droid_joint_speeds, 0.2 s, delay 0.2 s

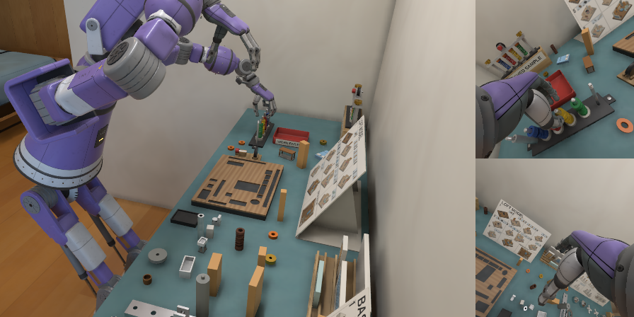R joints 140 20 -61 95 79 -115 69, 462 -26 1304, 0 0 -100, 100 0 0, 96, tips 15 -12 123, 21 106 124, 4 106 125, -13 107 122. L joints 83 89 -76 64 123 -42 -42, 433 640 911, 0 0 -100, -100 1 0, 34, tips 15 -22 124, 24 -71 125, 6 -71 125, -10 -41 64. Torso joints 433. Base. Camera 721 -963 1552, -21 86 -47, 96 27 6

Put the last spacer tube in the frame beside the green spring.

[0.00, 0.00, 0.00, 0.00, 0.00, 0.00, 0.00, 0.00, 0.000, 0.000, 0.000, 0.000, 0.000, 0.000, 0.000, 0.000, 0.000, 0.000, 0.000, 0.000, -0.08, 0.30, 0.08, 0.98, -0.30, 0.17, 0.47, 0.81, -0.001, -0.004, 0.000, 0.000, 0.013, 0.000, 0.000, 0.011, 0.000, 0.000, -0.001, 0.003, 0.000, 0.000, 0.000, 0.00]
